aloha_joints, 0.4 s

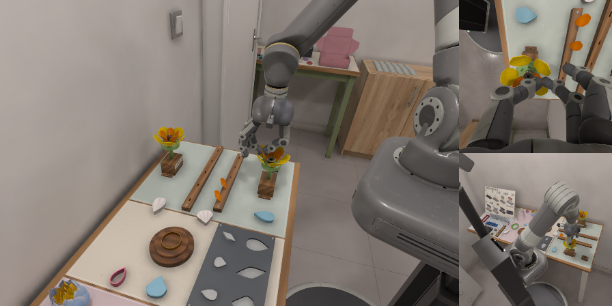R joints 56 31 58 133 -56 44 3, 440 -30 153, 0 0 -100, 94 35 0, 0, tips 0 3 169, 30 60 178, 0 21 176, -30 60 178. Torso joints 835. Camera 138 591 602, 48 -67 -57, -80 -60 5
[0.976, 0.540, 1.005, 2.324, -0.982, 0.771, 0.061, 0.00, 0.000, 0.003, 0.169, 0.030, 0.060, 0.178, 0.000, 0.021, 0.176, -0.030, 0.060, 0.178, 0.835]

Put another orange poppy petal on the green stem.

[0.976, 0.538, 1.008, 2.320, -0.978, 0.779, 0.054, 0.00, 0.000, 0.000, 0.170, 0.030, 0.060, 0.178, 0.000, 0.018, 0.174, -0.030, 0.060, 0.178, 0.835]
